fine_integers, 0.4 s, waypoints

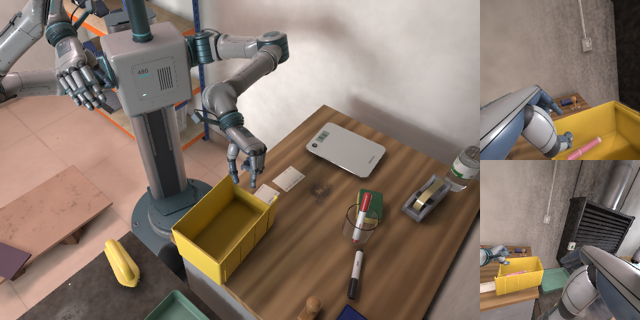R 425 -181 1248, 35 37 -86, 92 -29 24, 93, tips 15 -10 122, 21 103 119, 4 105 123, -13 105 119, -28 101 98. L 687 51 1075, 49 -29 -82, -83 -44 -34, 18, tips 15 -22 122, 15 -73 123, 6 -36 85, -9 -31 78, -18 -32 69. Camera 1156 -205 1734, -60 31 -74, 45 89 1
42474,-18094,124832,-23308,-18130,-7944,9310,1483,-972,12204,2128,10338,11906,394,10507,12291,-1256,10536,11947,-2837,10149,9843,68660,5094,107537,-24762,16413,-9339,1752,1527,-2204,12166,1526,-7319,12289,608,-3594,8513,-862,-3150,7809,-1770,-3162,6889

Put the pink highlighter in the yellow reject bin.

42499,-18132,124812,-23314,-18131,-7940,9310,1481,-970,12204,2128,10337,11907,393,10506,12291,-1256,10535,11947,-2837,10149,9843,67052,5341,108774,-24114,16096,-11440,1719,1564,-2196,12214,1566,-7297,12263,579,-3636,8634,-862,-3155,7784,-1760,-3206,7003
